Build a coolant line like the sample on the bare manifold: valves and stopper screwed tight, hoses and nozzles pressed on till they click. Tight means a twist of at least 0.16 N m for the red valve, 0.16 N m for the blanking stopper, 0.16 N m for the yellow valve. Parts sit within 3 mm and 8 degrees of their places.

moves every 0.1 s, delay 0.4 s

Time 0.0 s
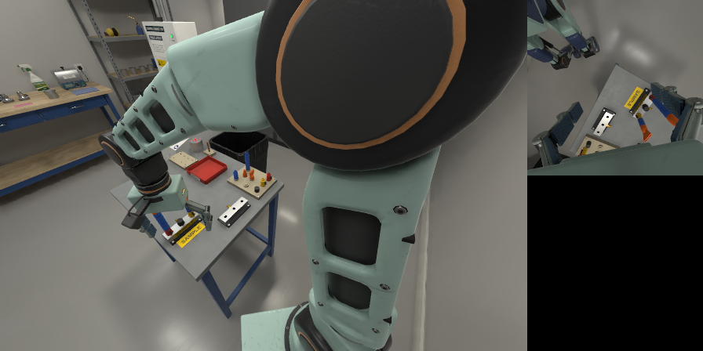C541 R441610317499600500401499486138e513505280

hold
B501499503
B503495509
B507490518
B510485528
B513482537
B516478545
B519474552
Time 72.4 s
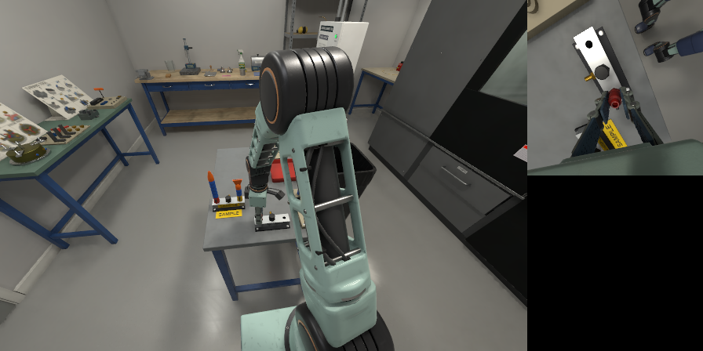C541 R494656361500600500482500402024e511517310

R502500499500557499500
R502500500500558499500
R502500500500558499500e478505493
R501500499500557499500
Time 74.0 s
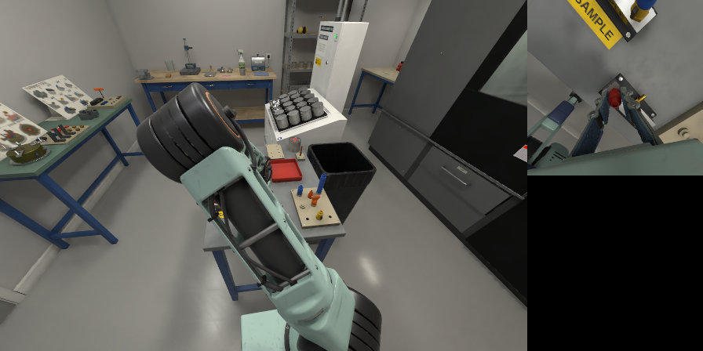C541 R493657362499600500544500590024e479527299

R501500500500528499500
R501500500500520499500
R501500500500516499500
R501500500500514499500
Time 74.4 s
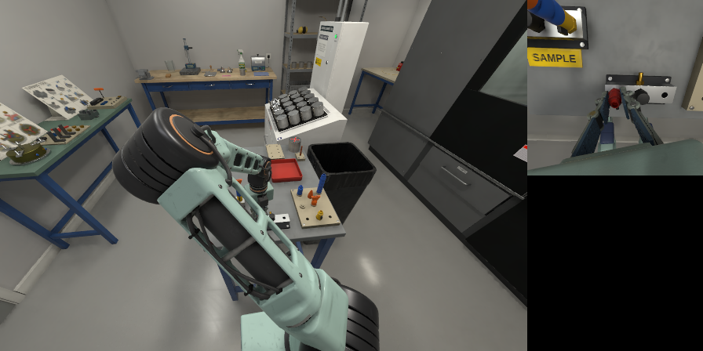C541 R493657362499600500596501528024e469534296

R501500500500510499500
hold
hold
R501500501500504500511
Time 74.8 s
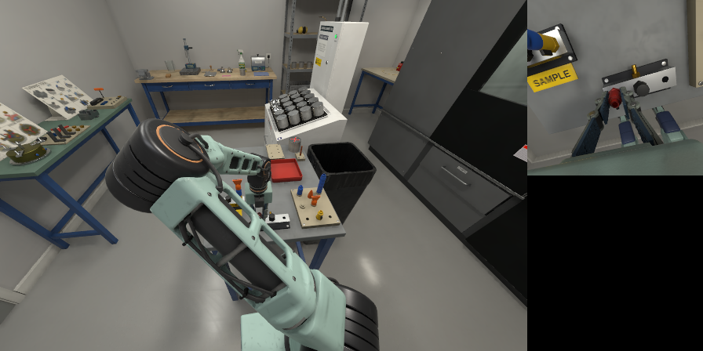C541 R493657361500600500600500507024e467536295

hold
R501500500
hold
hold
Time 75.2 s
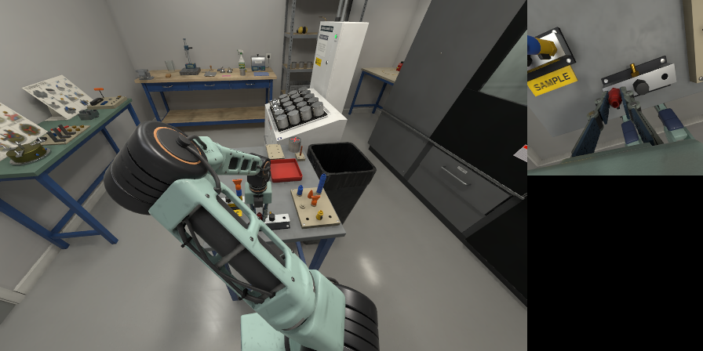C541 R493657361500600500600500504025e466536295

hold
R500484500
R500467500500499500500
R502455500500493500500
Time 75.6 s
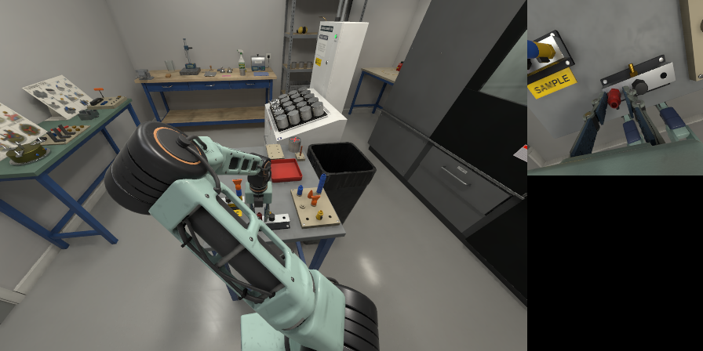C541 R493656362500600500600500500036e466536295

R506453501500483500500e516477483
R512462501499466500500
R517474501499450500500
R521485502499443500500
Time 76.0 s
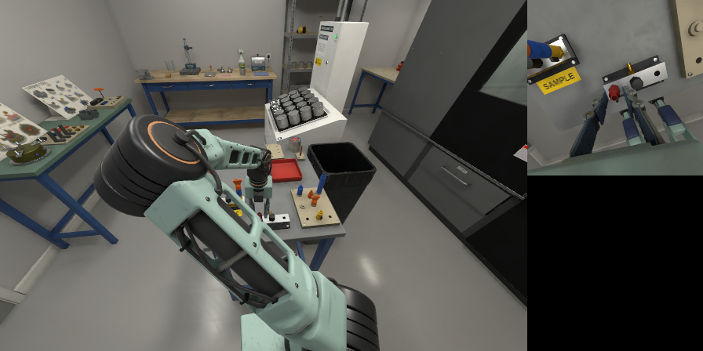C541 R494647361500600500600500502036e467533292

R521492502499442500500
R520498502499442500500
R520500502500443500500
R521502501500442500500
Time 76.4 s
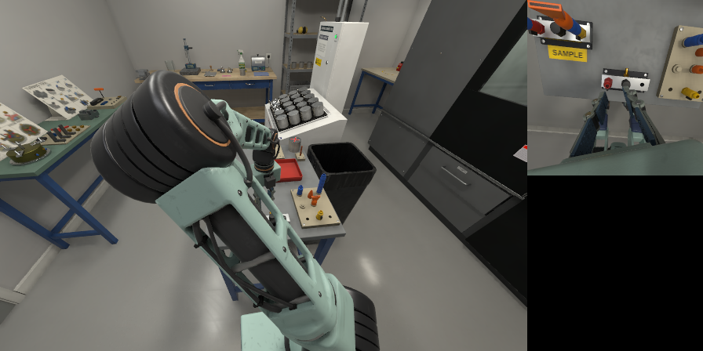C541 R499632362500600500583500556036e478522287

R521502501500442500500
R520503502500443500500e521495507
R520503502499443500500
R521503501499442500500
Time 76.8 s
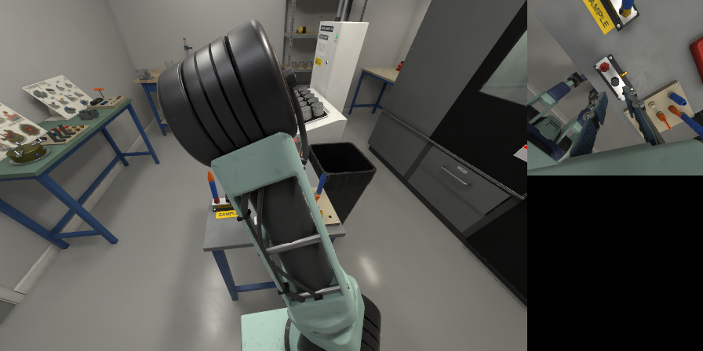C541 R509632363500600500510500599036e493514290

R521502502500441500500
R521503501500442500500
R520503501500443500500
R520503501499443500500
